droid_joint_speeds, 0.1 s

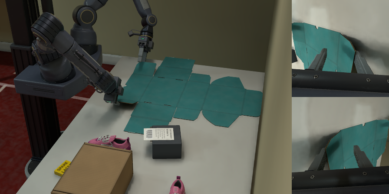R joints 44 38 25 117 10 37 -31, 370 -178 51, 0 68 -73, 0 73 68, 60. L joints 37 37 17 117 18 37 -38, 372 173 51, 0 -68 -73, 0 73 -68, 60. Torso joints 492. Base. Camera 962 -1693 1046, -25 81 -53, 96 28 -2

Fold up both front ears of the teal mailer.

[0.01, 0.00, 0.02, 0.01, 0.02, 0.01, -0.01, 0.46, 0.00, 0.00, 0.00, 0.00, 0.00, 0.00, 0.00, 0.46, 0.000, 0.000, 0.000, 0.00]
